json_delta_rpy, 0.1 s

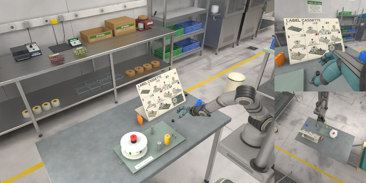R 502 202 108, 44 57 -69, 79 -61 0, 49, tips 12 8 105, 18 70 105, 3 70 105. Base. Camera -258 1069 1062, 69 -47 -55, -59 -81 -4

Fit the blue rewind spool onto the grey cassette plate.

{"arm": {"position": {"x": 6.9, "y": -24.5, "z": 0.1}, "rotation": {"roll": -0.4, "pitch": 0.2, "yaw": -3.6}, "grip": 0.63, "thumb": {"thumb_x": 0.0, "thumb_y": -1.0, "thumb_z": -0.5}}}
